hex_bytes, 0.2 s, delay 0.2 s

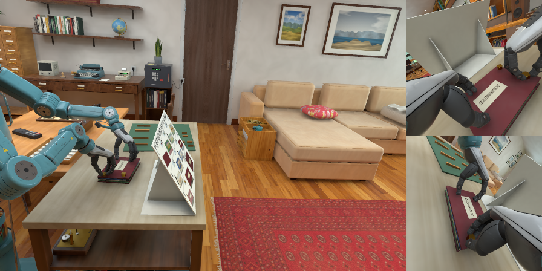R -384 548 943, -1 100 0, 79 1 62, 9, tips 14 35 123, 23 57 124, 5 60 125. L -340 547 1080, -4 94 -34, -95 7 30, 56, tips 19 -13 124, 21 -83 125, 5 -83 125. Base. Camera 1388, 2 36 93, 100 -6 0

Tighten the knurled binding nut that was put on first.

7F77FE7F57F78119B2FFF80080080080080080080080080080080080080080080063C800800800800800800800800800800800800
